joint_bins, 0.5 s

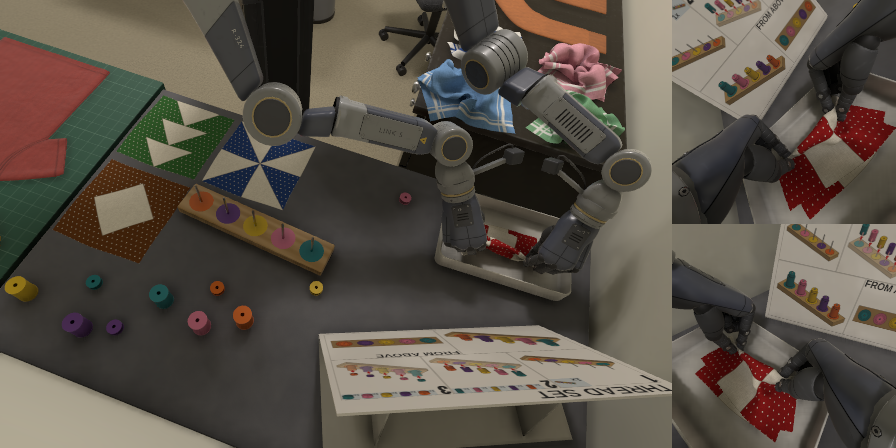R joints -28 49 -53 45 2 -58 107, 540 217 27, 10 46 -89, 93 -36 -8, 0, tips 13 43 125, 20 53 126, 6 45 62, -11 44 55, -22 42 51. L joints 26 51 -17 36 44 -77 -70, 608 301 28, -11 2 -99, -64 77 9, 0, tips 15 -39 125, 17 -52 126, 6 -45 62, -10 -43 56, -22 -42 51. Torso joints 647. Base. Camera 754 -245 740, -43 25 -87, 37 93 9

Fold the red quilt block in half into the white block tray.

130 128 129 130 129 128 125 46 127 99 132 124 155 133 128 127 135 128 126 136 129 126 134 126 130 128 127 128 128 130 46 125 164 140 122 89 142 128 129 137 128 129 133 128 130 134 128 128 128 128
